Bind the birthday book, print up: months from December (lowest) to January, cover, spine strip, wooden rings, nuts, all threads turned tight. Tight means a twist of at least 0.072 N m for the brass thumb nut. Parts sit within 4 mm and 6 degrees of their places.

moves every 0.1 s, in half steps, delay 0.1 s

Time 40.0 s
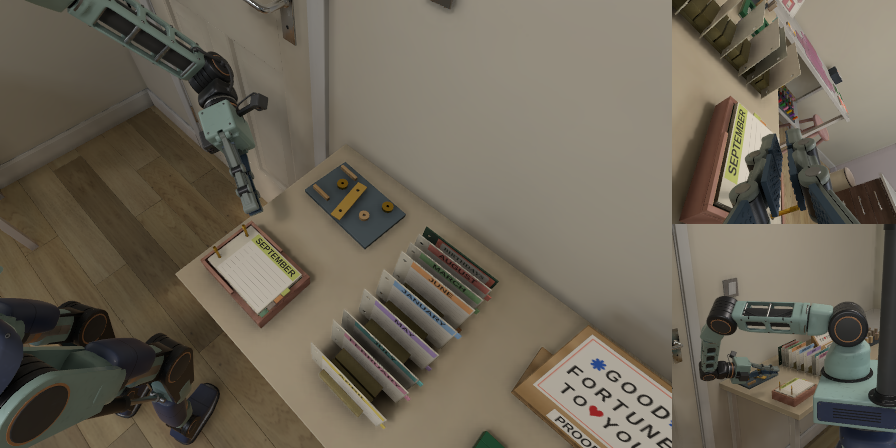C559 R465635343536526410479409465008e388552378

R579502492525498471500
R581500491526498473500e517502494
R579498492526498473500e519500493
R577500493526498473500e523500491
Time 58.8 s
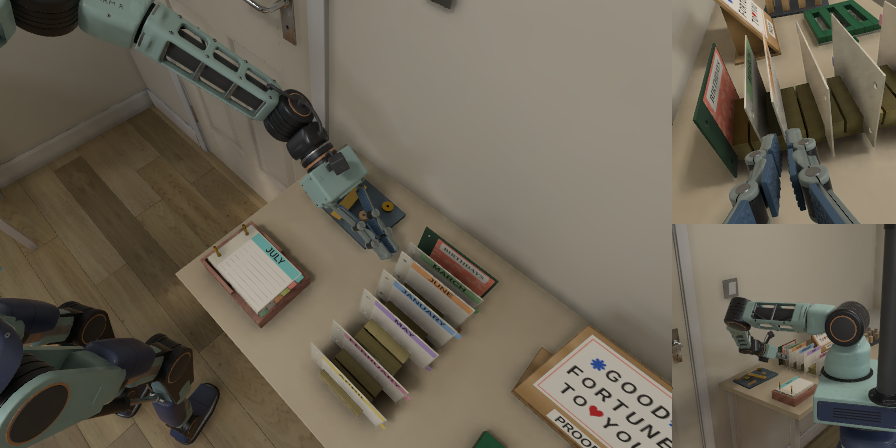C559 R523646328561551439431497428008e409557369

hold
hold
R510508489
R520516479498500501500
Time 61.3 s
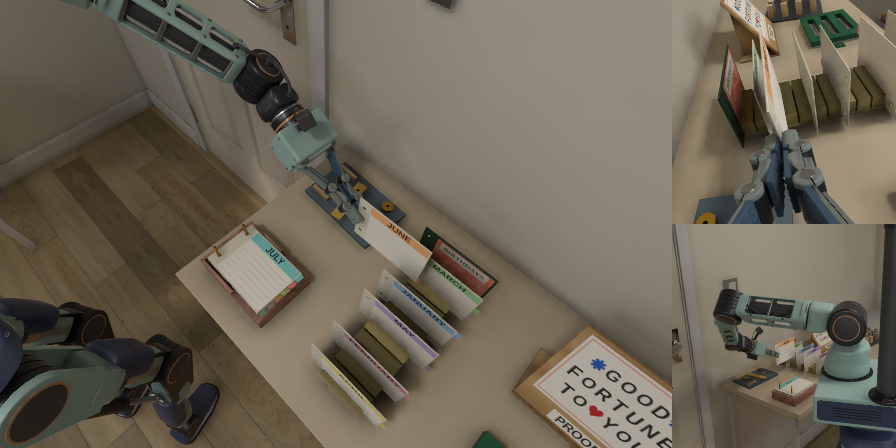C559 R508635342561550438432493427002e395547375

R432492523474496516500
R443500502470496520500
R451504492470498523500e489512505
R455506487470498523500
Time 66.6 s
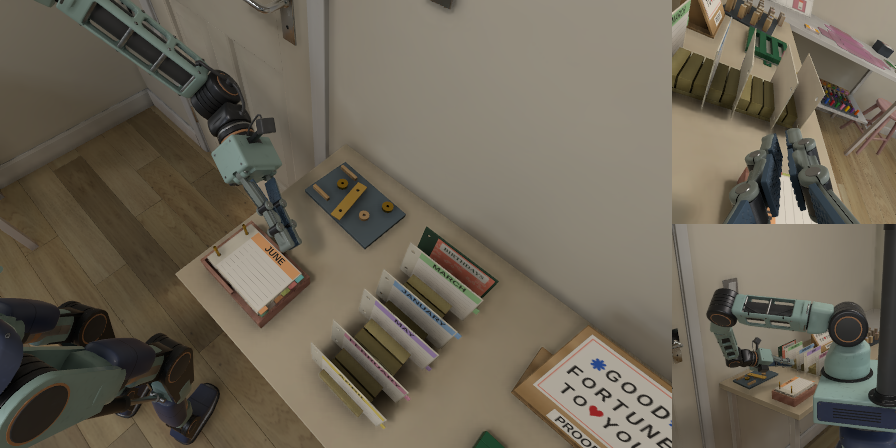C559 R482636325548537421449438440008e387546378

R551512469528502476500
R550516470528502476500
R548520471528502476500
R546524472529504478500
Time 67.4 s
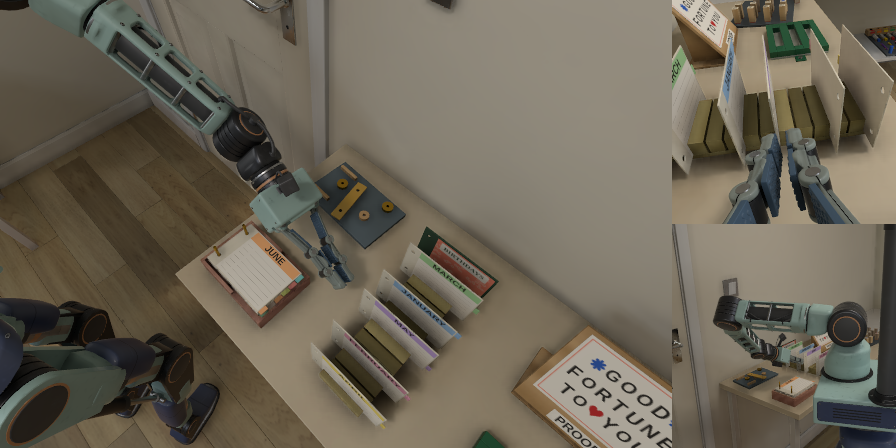C559 R504644312559549436432488428008e397554375

R513508494509502495500
hold
hold
hold
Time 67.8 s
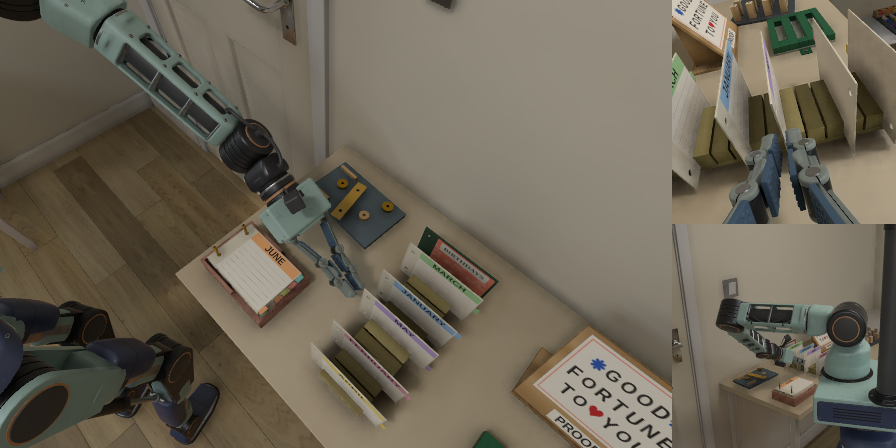C559 R507646310561551439430497428008e399556374

R508508490502498499500
R517516482
R522518478
R521516480
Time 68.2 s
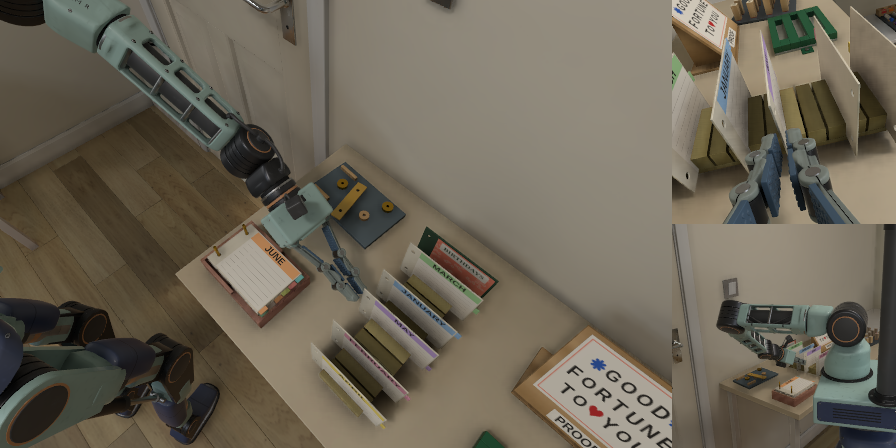C559 R509647308561551440431497428008e400558374

R512510488
hold
hold
R500500500500500500492
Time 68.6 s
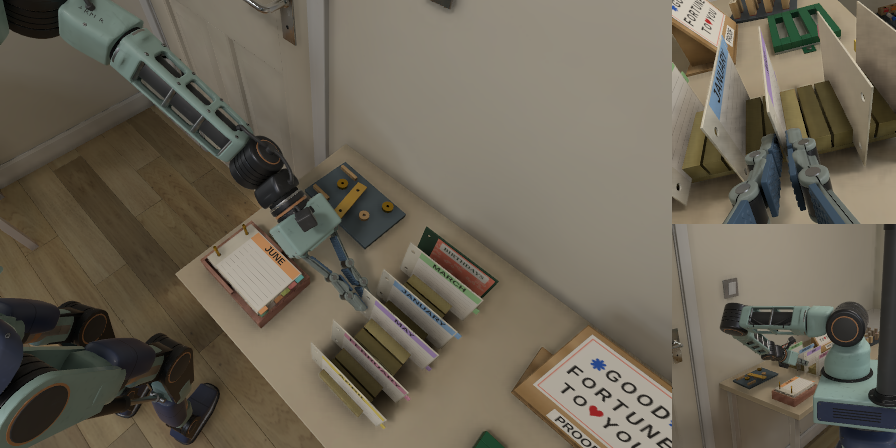C559 R512650306561551440431497428008e403560372

R500500500
hold
hold
hold
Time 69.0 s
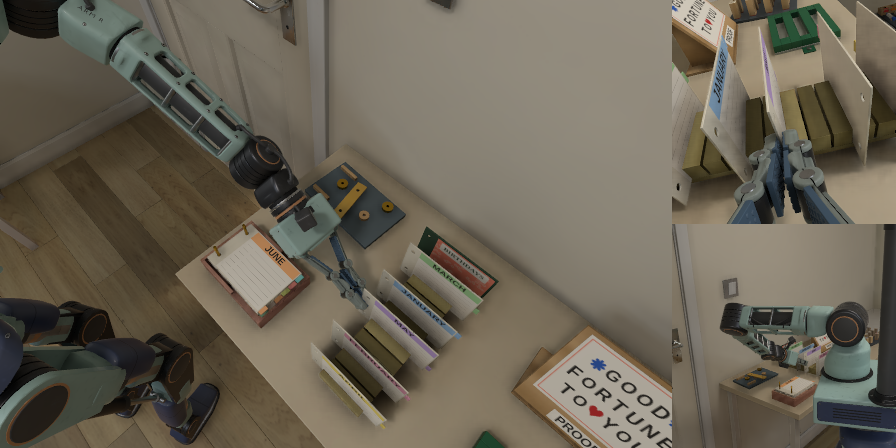C559 R511650306561551440431497428002e403560372

hold
R498496501
R495476503
R487456513
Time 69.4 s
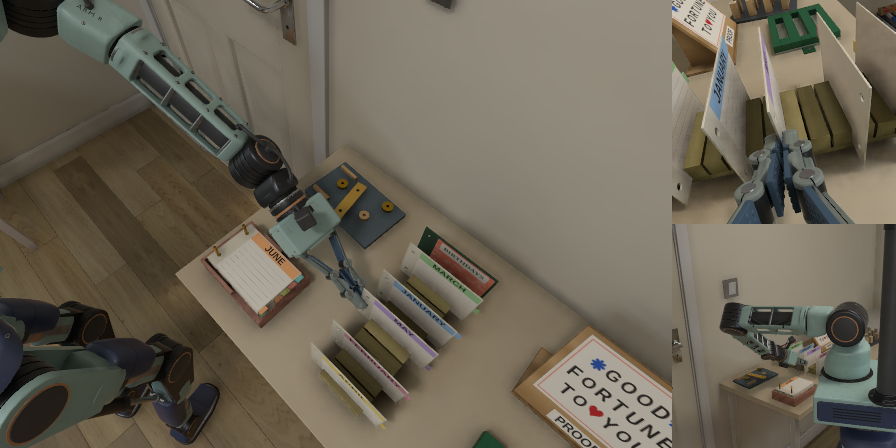C559 R511649306561551440431497428002e403560372

R463452536498500501500
R439458558497500502500e430458528
R428466570e419462528
R424470572495502503500
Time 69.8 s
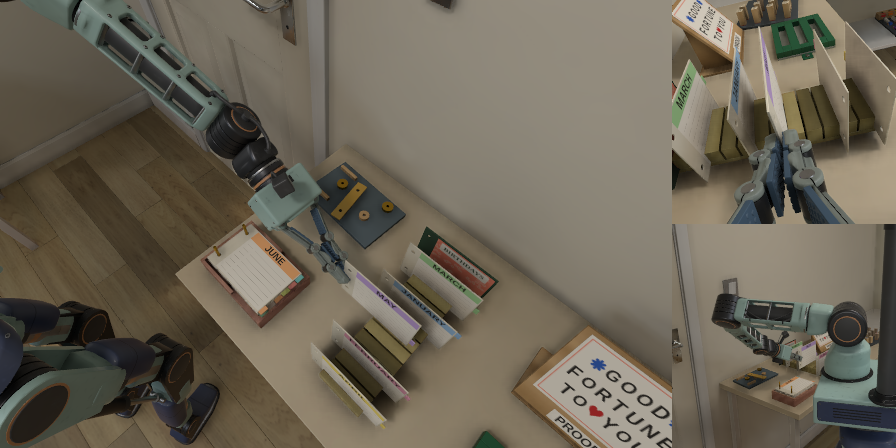C559 R502639315562551440432496427002e394551376

R422472573493500504500
R425474569491500505500
R434482554485498509500
R446492535474498516500
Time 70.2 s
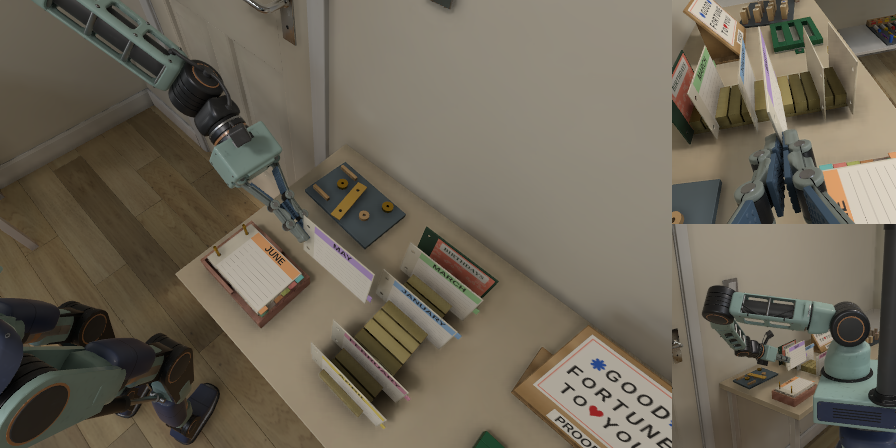C559 R485633331560550438433490427002e377542380

R459500518470498520500
R467504508470496523500
R472506503470496523500
R471506501470498523500
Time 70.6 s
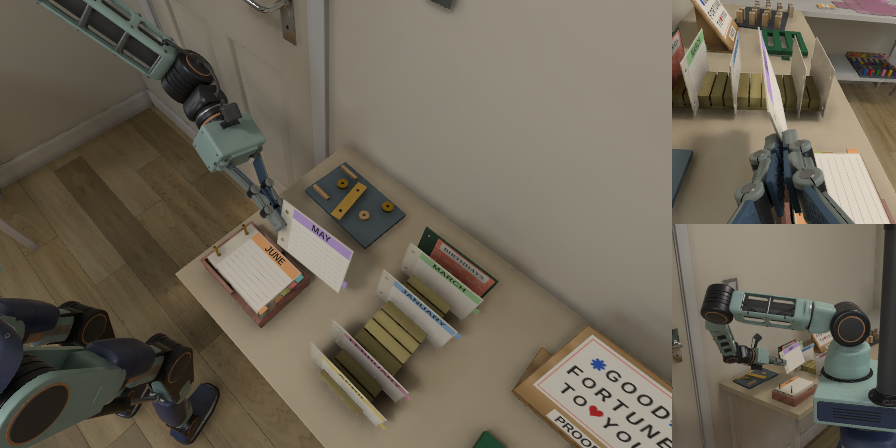C559 R476633334555544429438464430002e374540380

R471508501471498525500
R472506503471498525500e508520502
R472506503471500525500
R472506503473500525500
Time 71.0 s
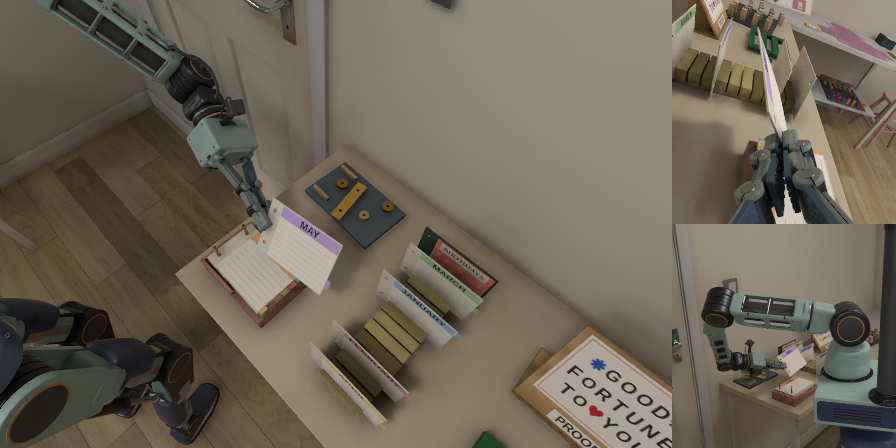C559 R469634335549536420449438441002e376543380

R471506501474500527500
R469506503473502528500
R472506503474502527500
R473506502475502529500
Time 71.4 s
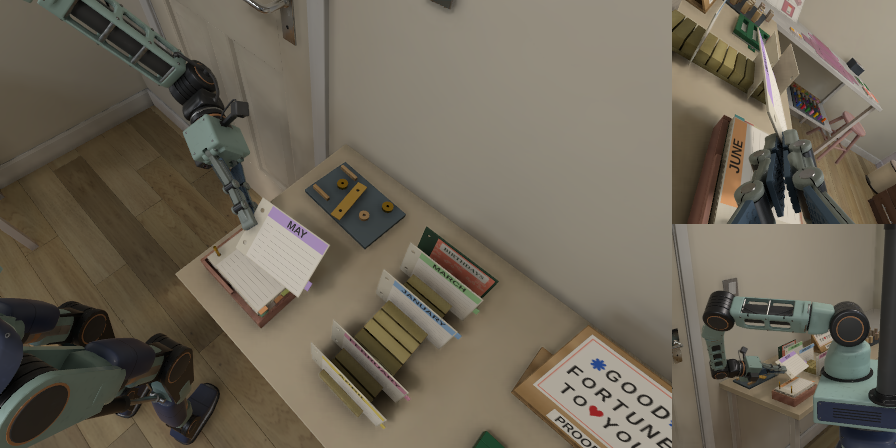C559 R463635335542528414463418456002e380546380

R471506501475504529500
R471506501477504528500
R472506503478504530500
R472508503478506530500
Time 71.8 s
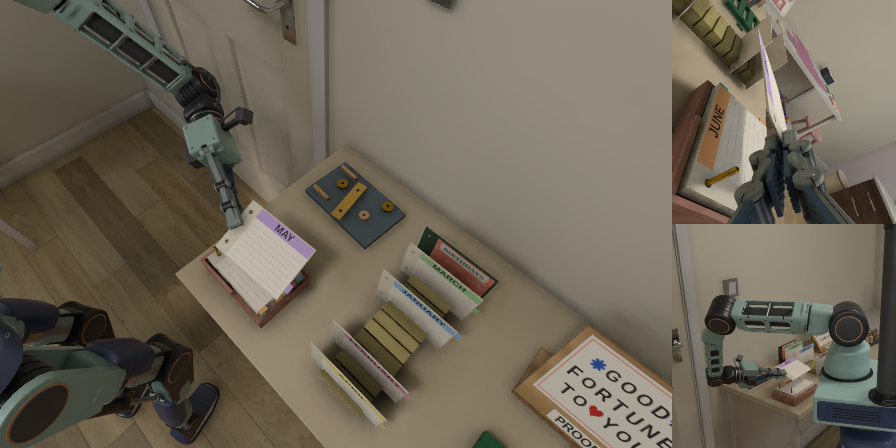C559 R456636336535521409483406472002e384550380

R476516503480506529500
R483522503481506526500
R491528501483506522500
R497530499489504516500
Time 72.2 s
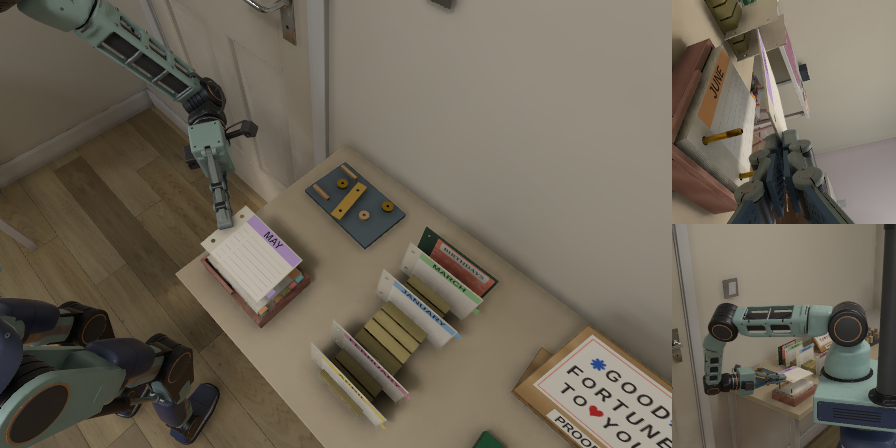C559 R451640336527513405502401487002e388557378

R499518498496502509500
R500506500499500503500
R500500500
hold
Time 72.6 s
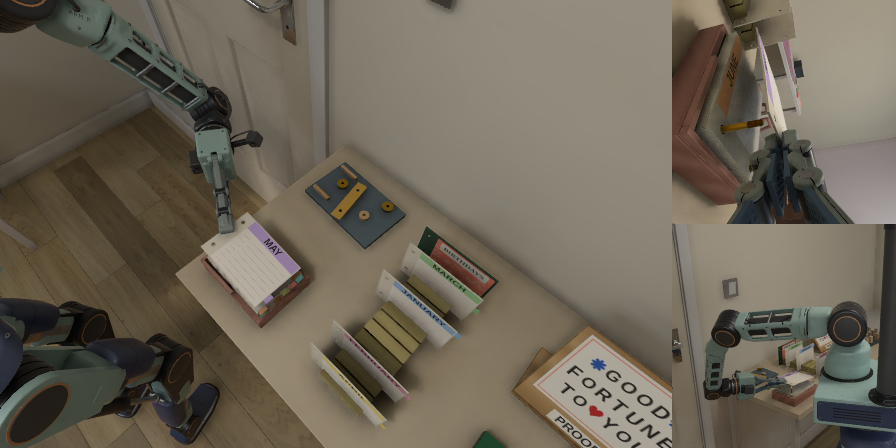C559 R451643336525511404508401491002e391563377

hold
R500504500
R499510498
R499516498
R500520500
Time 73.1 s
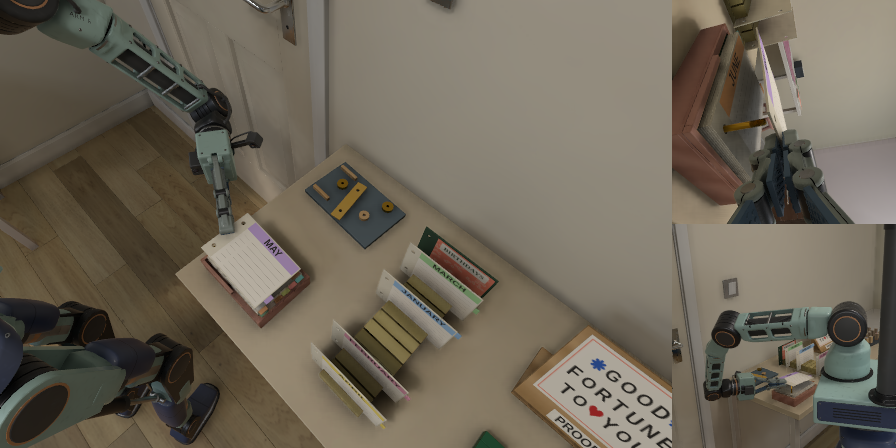C559 R451644336525511404508401491002e391564377

R500520500501500502500e499518498
R500520500503500505510e499508498
R498512501505500504503e498500501
R499504503e498498501
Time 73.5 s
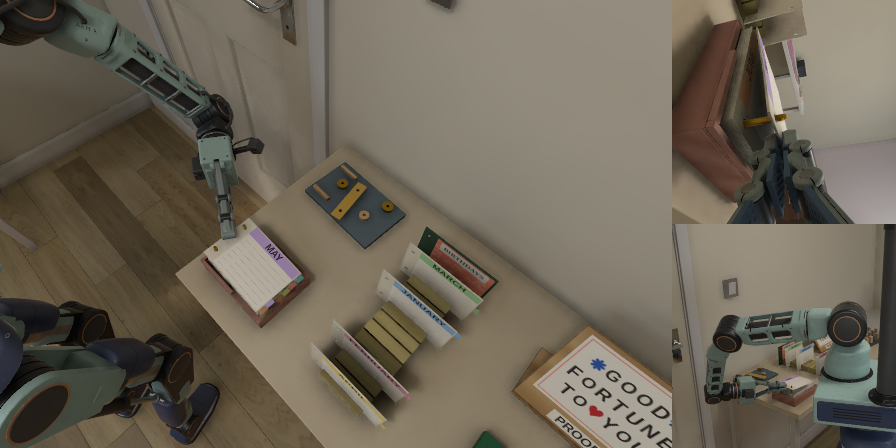C559 R451649336525512404510401490002e392568376

R495498522
R490490541502498499500
R488462542505498490500
R493438527512496481500
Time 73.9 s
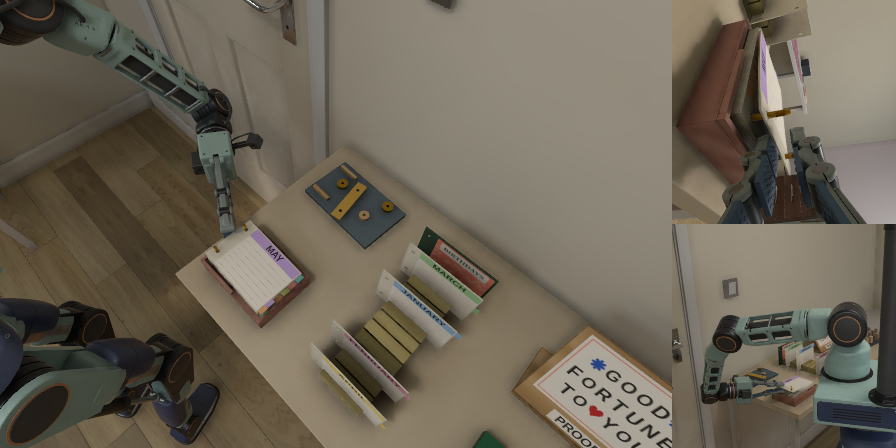C559 R450648341525514404510401489016e390568377

R505440501516496476500
R519456477518496472500
R529474459519496470500
R531488451521496469500
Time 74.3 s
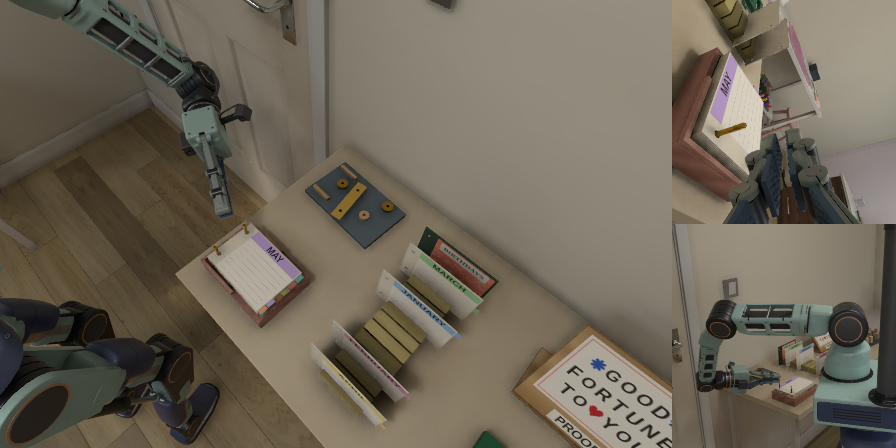C559 R451637342531519407493403477008e384553379

R533498447522496470500
R534500449523496472500
R534500449523498472500e487484501
R535500446523498472500e485490502
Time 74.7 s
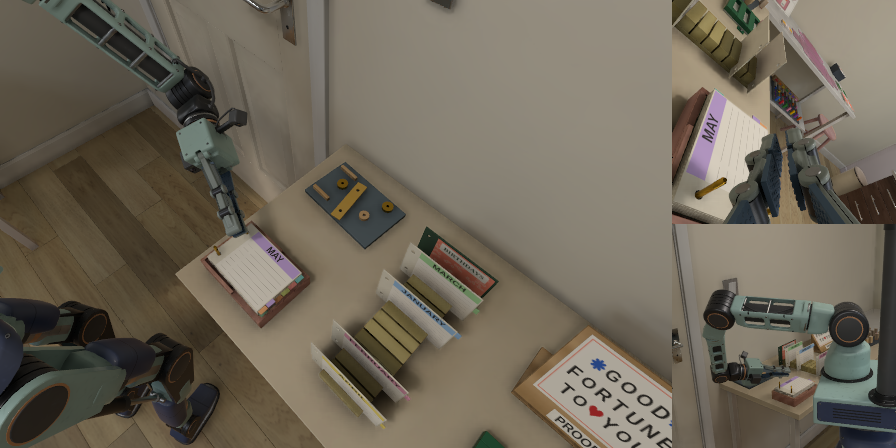C559 R458635331539527412473412462008e381545380

R534500449524498474500e485492502
R534500449527500475500
R533500447527500475500
R533502447527500475500
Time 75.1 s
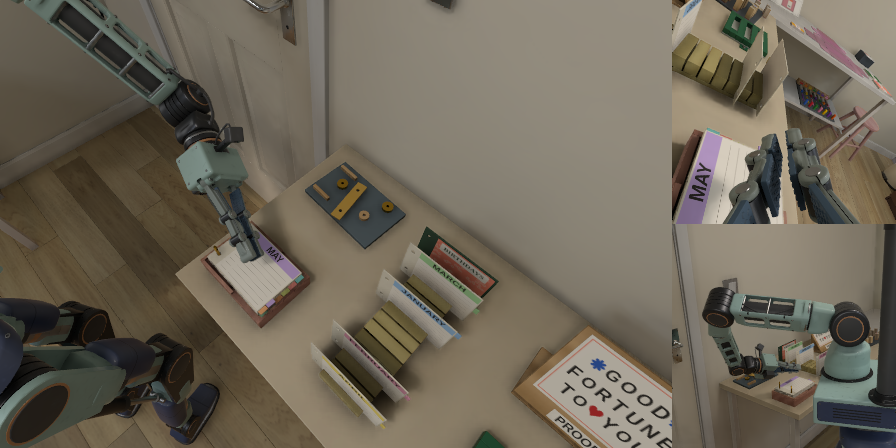C559 R466635319545534417456428446008e379543380

R533506450525500476500
R534508452525502476500
R534512452528502476500
R532516453528502476500
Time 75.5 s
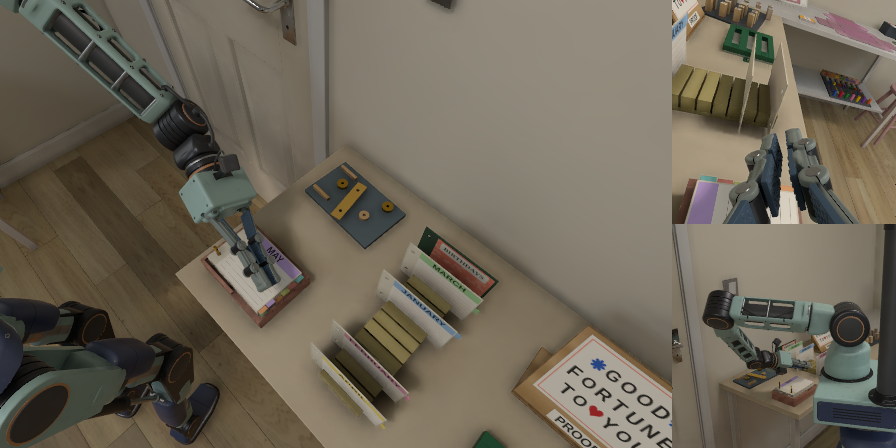C559 R474636308552540424444449435008e379546380

R530520454529504478500
R530522454529504478500
R530524454529504478500
R526524458528504481500
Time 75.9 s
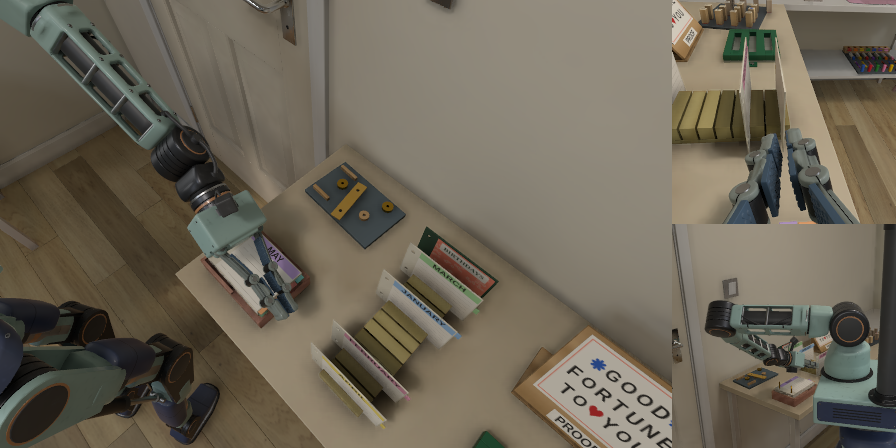C559 R481641297557546432435476428008e381554380

R523520468524502486500
R516516476515502491500
R507508489509502495500
hold
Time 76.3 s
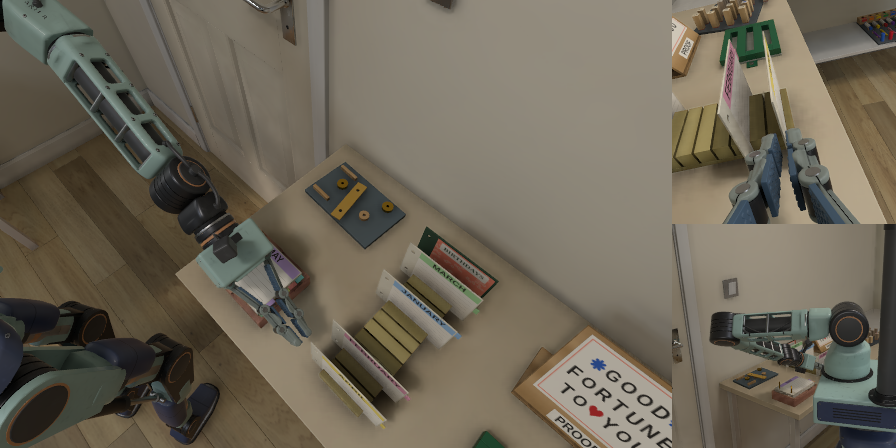C559 R486645289561551439431496428008e386563379

hold
hold
R511508491
R522516482
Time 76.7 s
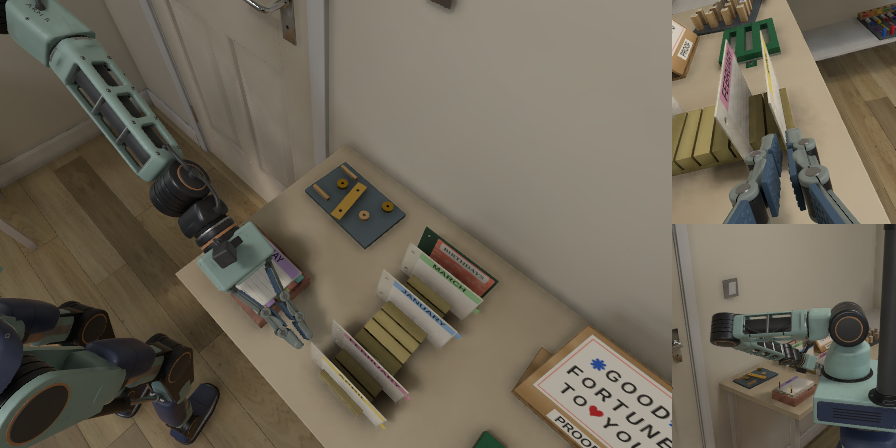C559 R486646289561551440431497428008e386563379

R526520477
R521518480
R512510488
hold
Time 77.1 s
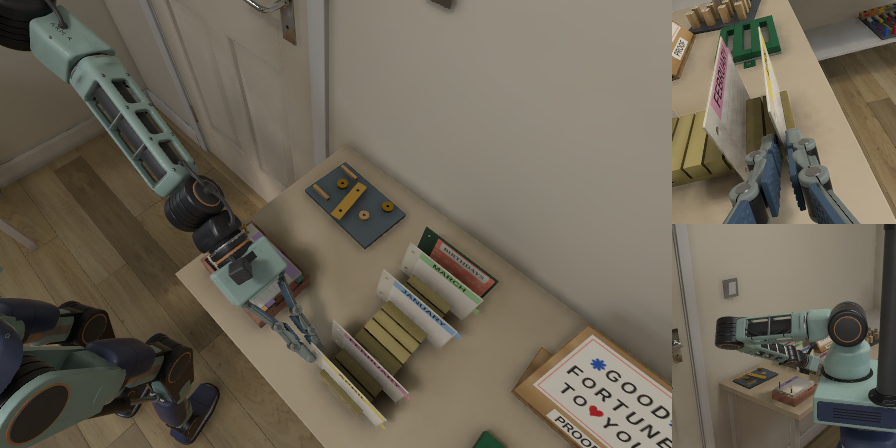C559 R491650285561551439431497428008e392568376

hold
R500500500497500499492
hold
R500500500500500500500
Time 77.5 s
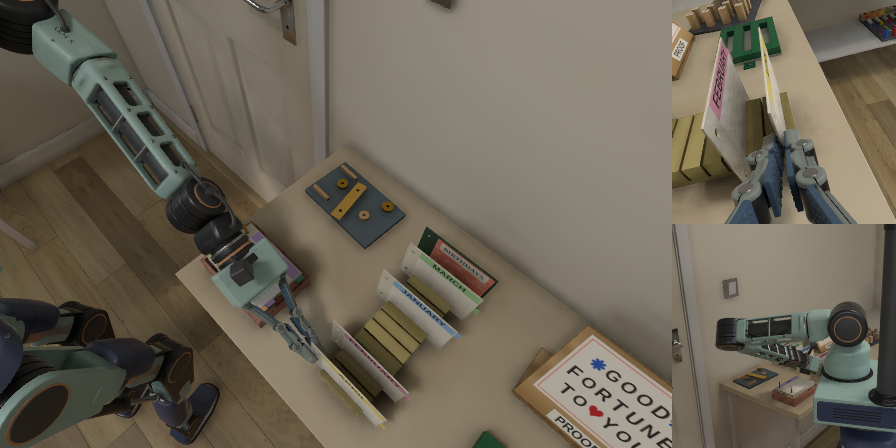C559 R491650284561550439431497428002e392569376

hold
R498496501
R494478506
R487458513
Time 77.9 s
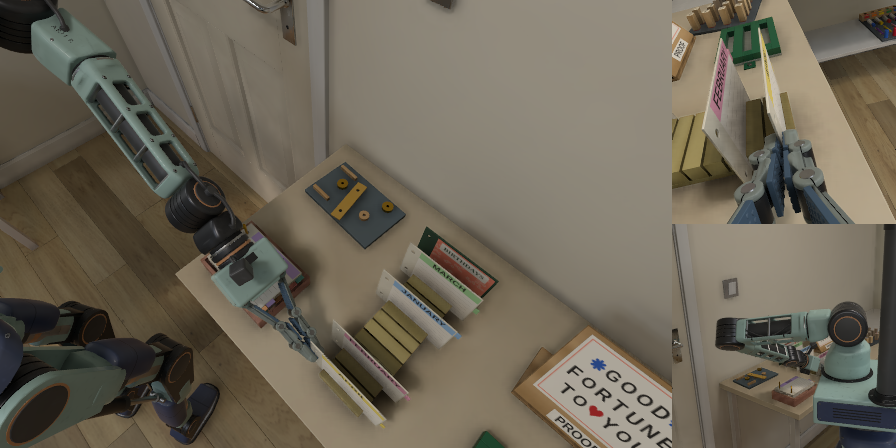C559 R491649285561551439431497428002e392568376

R464452533498500501500
R441456557497500502500
R428464570495500503500
R424470572495500503500
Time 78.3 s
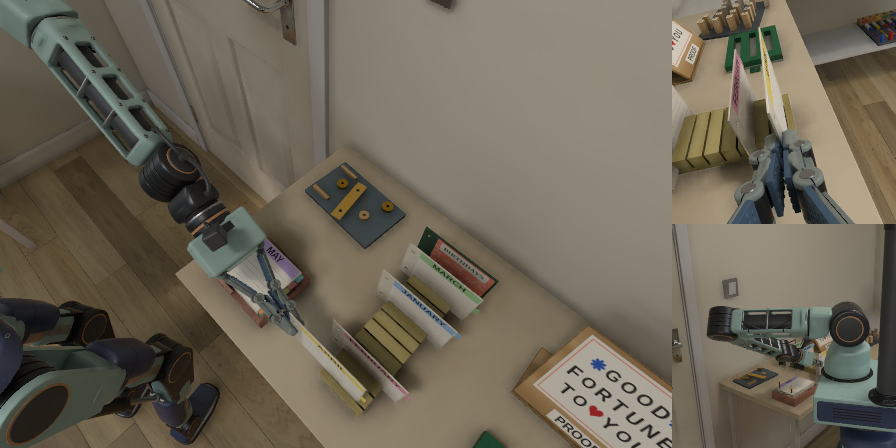C559 R482639294561550439431495427002e382557380

R422472573495500503500
R424474572493500504500
R441484561485498509500e441460496
R458492551474498516500e472472496
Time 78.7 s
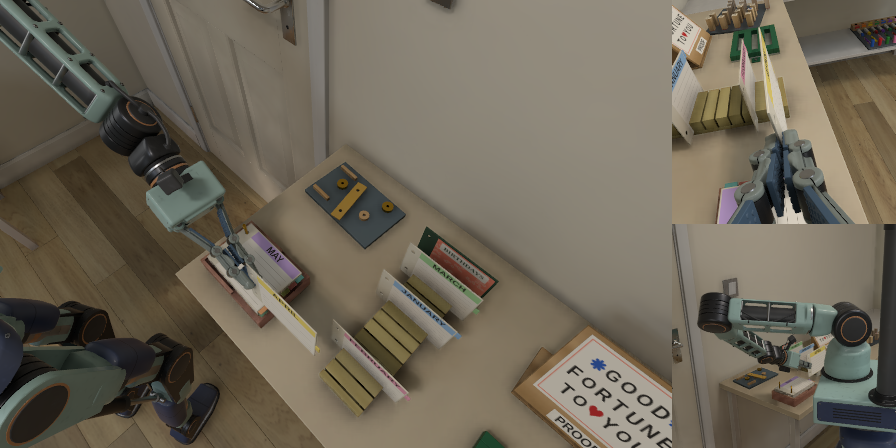C559 R465633309560549437433490427002e363544382

R475500536470498520500e499484498
R486504527470496523500e518494499
R491506524470496523500
R491506524470496523500
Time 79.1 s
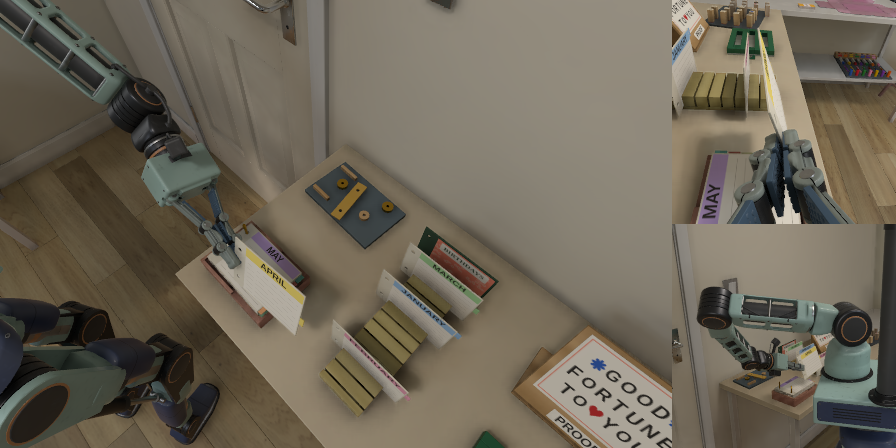C559 R460633317555543428438463430002e361540381

R490506522472498524500
R490506522472500527500
R491506524472500527500
R490506522473500525500
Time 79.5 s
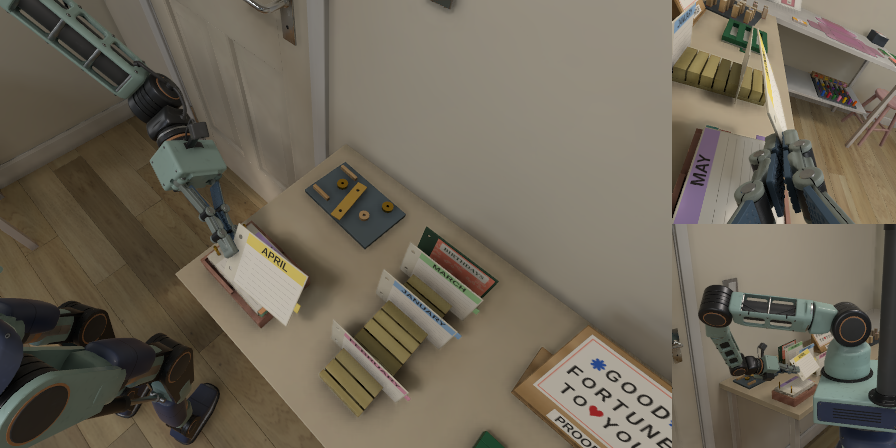C559 R458634322548536420449438441002e368540381

R490506522473500525500
R490506522474500527500
R490506522474502527500
R490506522474502527500
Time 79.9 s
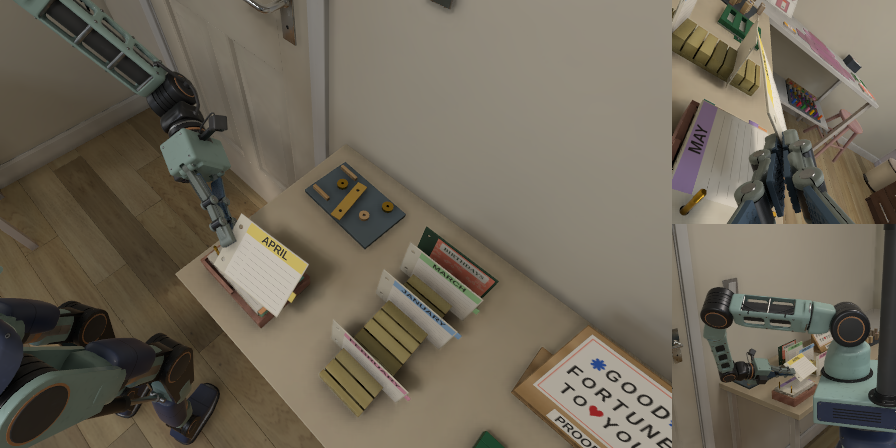C559 R455635327542528414464418456002e375543381

R490506522475502529500
R488506523476504531500
R490506522478506530500
R492510521477506528500e523540495
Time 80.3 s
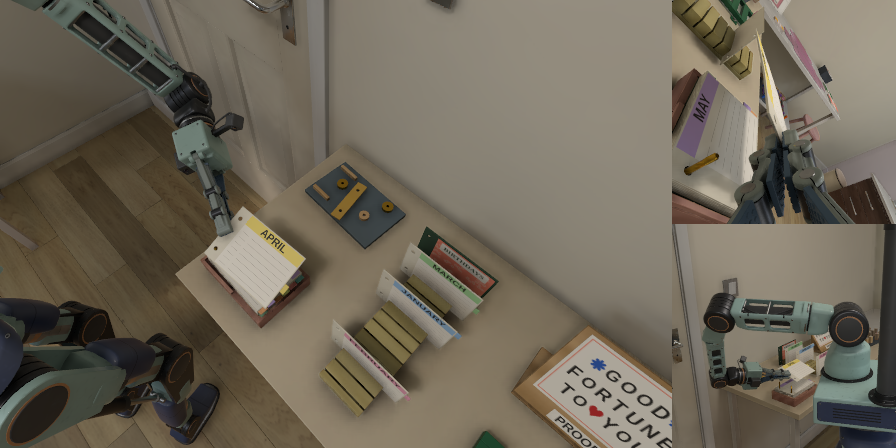C559 R453636333534520408483405473002e382548380

R493516519480504529500
R492522514482506528500
R495528508485506521500
R499530503489504516500
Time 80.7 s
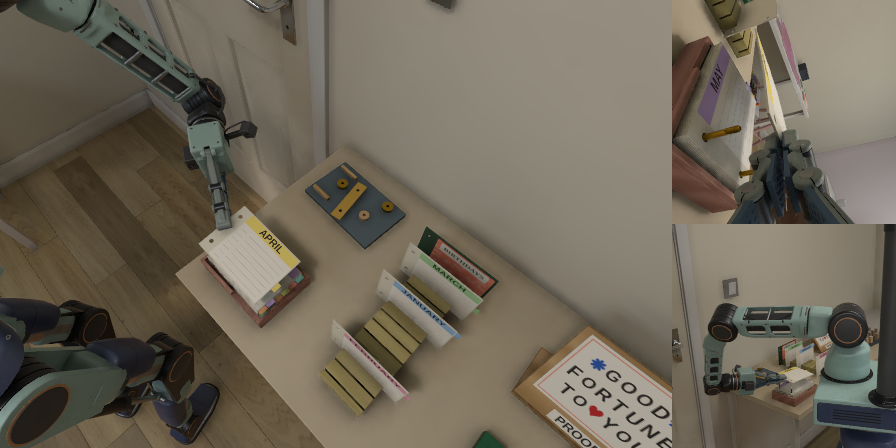C559 R451640336527513404502401488002e388558379

R500518500
hold
hold
hold
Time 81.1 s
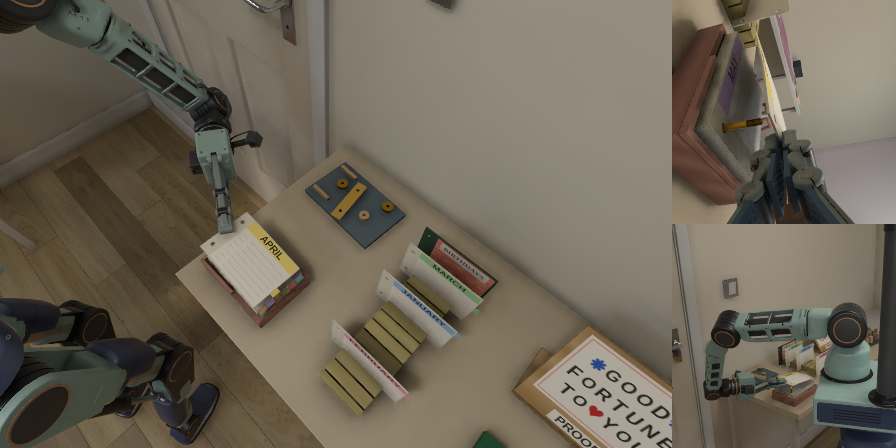C559 R451643336525511404507401491002e391564377

R502506499500498500500
R502510499
R501516502
R501520502
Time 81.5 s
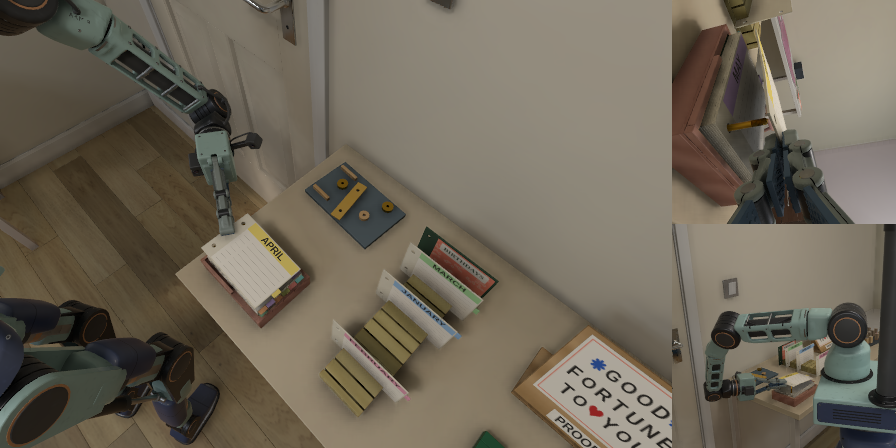C559 R451645336526511404508401491002e391565377

R500520500501500502500
R500516500503500505510
R500508500505500504503
hold
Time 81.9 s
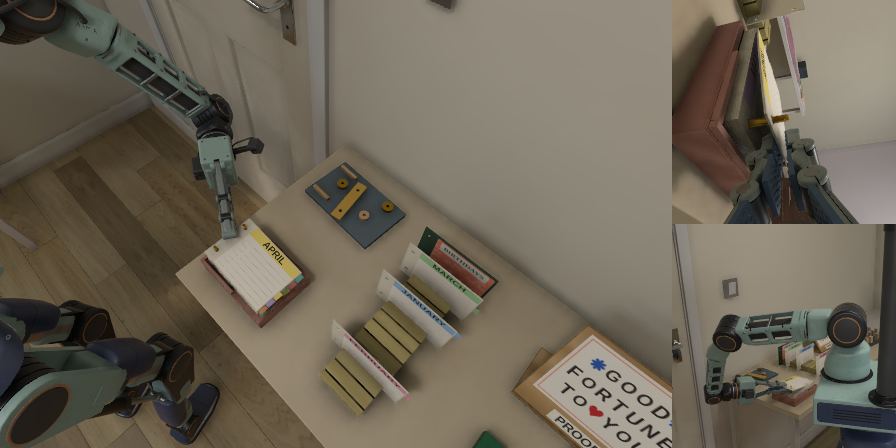C559 R451649336526512404510401490011e392567377

hold
R499500503
R494498520
R489490539
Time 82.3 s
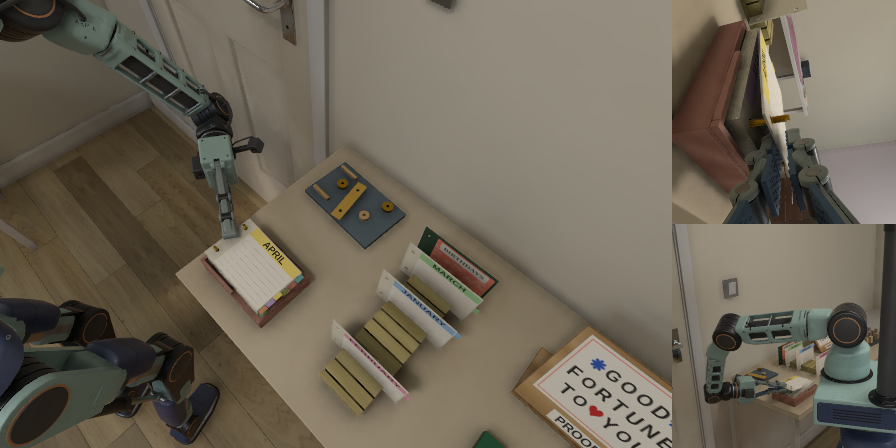C559 R451649337525513404510401489008e392567377

R490462541505498490500
R497438530512496481500
R515440514517496474500
R538458498520496471500
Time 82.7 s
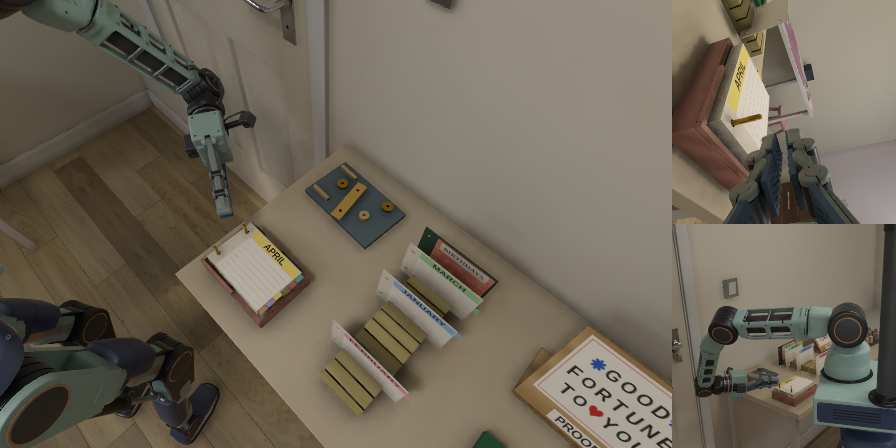C559 R450639345529517406501401483008e388560378

R559478490520496471500
R569490486520496471500e506488499
R573498486522496470500
R573500489522496470500
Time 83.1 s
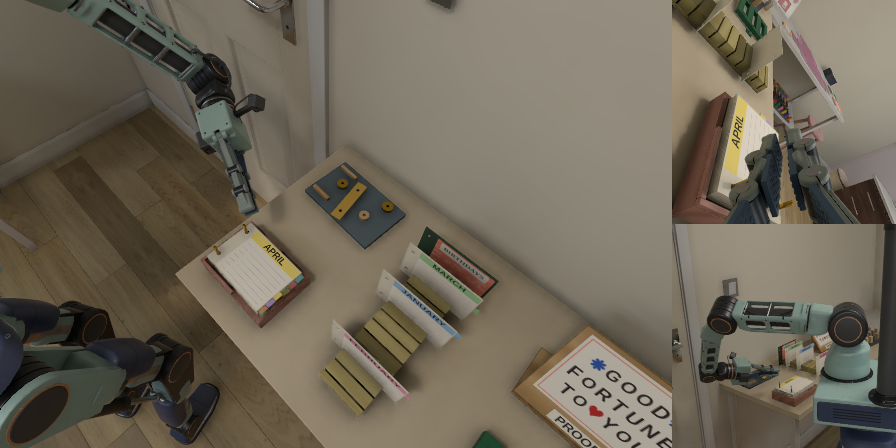C559 R463635343536524410480408468008e388552378

R574500488523496472500
R574500488523498472500
R573500489526498473500
R573500489526498473500
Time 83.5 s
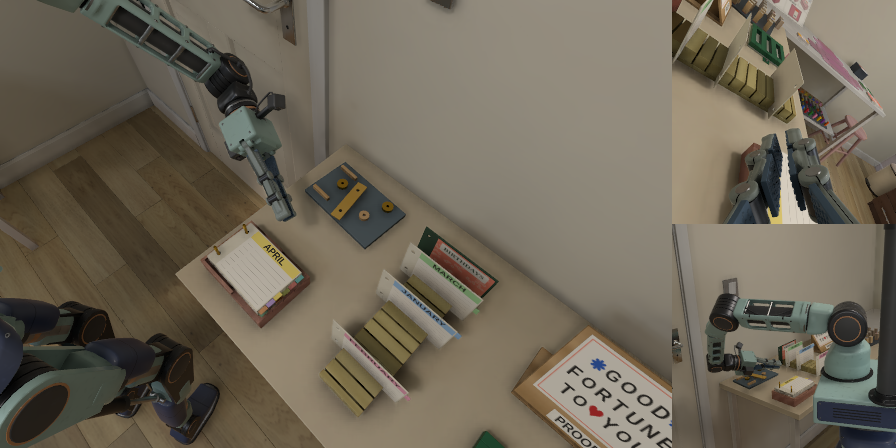C559 R480635340543531415461421452008e392551377

R572500487526498473500
R573504489527500475500e521504492
R572506487526500477500e521510492
R572508487528500476500e524508490
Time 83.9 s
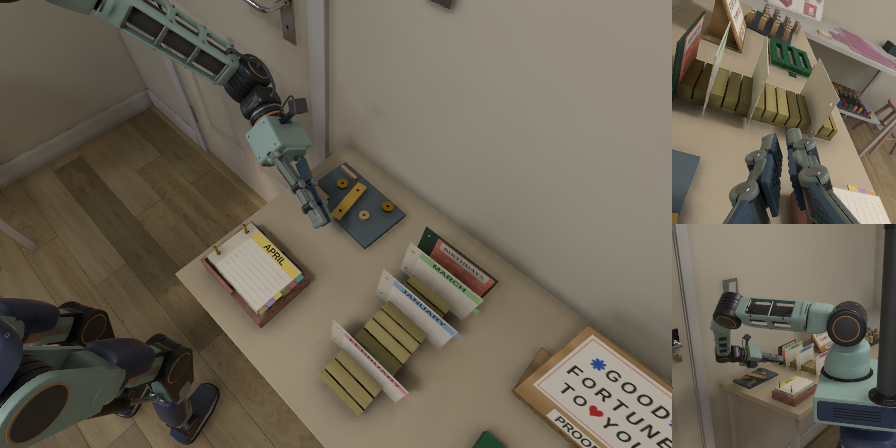C559 R496635337549538422447442439008e397551375

R568512489528500476500e526510489
R569516491529502475500e533510485
R565522491529502478500e530512484
R565524488529502478500
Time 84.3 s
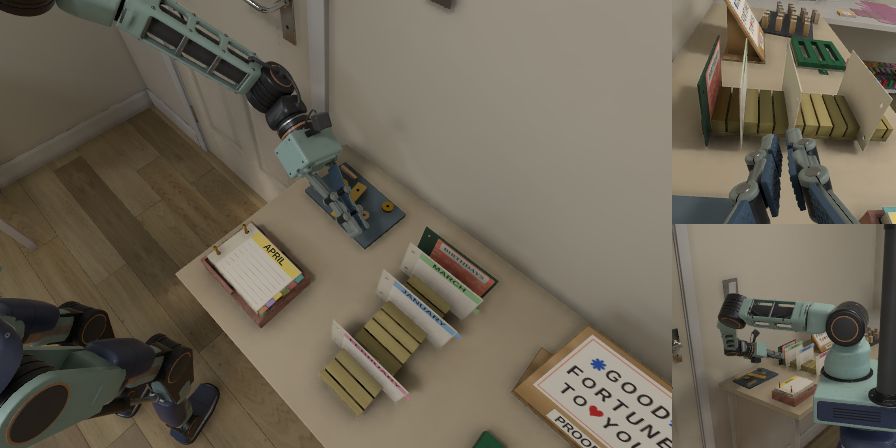C559 R513639334556545430436469429008e405554371

R561524489529504478500
R560524492528504481500
R547522493522502487500
R534516494517500490500
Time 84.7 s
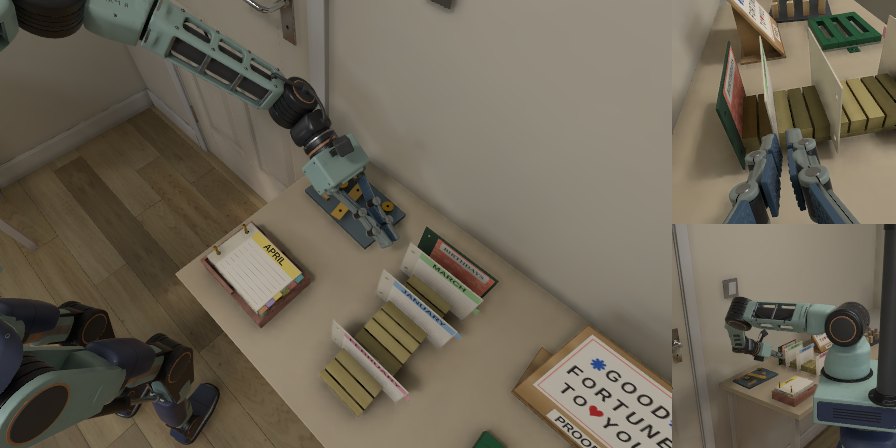C559 R525644332560549437431491428008e411557368

R518508499510500494500
hold
hold
hold
hold
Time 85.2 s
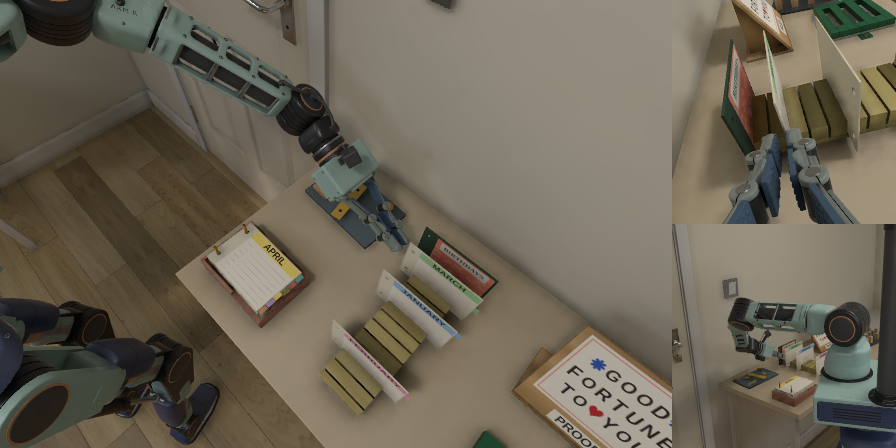C559 R528646332562551440431498428008e414559366

R507508489
R514516477
R519520474
R519518481
